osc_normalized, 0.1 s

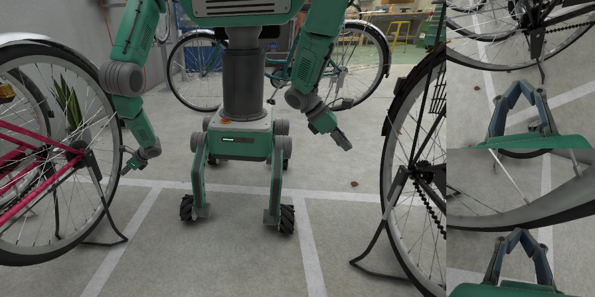R 135 -536 142, 6 -77 -64, -100 -8 0, 0. L 226 345 384, 12 70 -71, 98 -17 0, 0. Base. Camera 907 103 724, -86 -18 -47, -19 98 -3

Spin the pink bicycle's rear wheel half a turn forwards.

[-0.088, -0.008, 0.111, -0.043, -0.003, 0.001, 1.00, 0.000, 0.000, 0.000, 0.000, 0.000, 0.000, 1.00, 0.000, 0.000, 0.000]
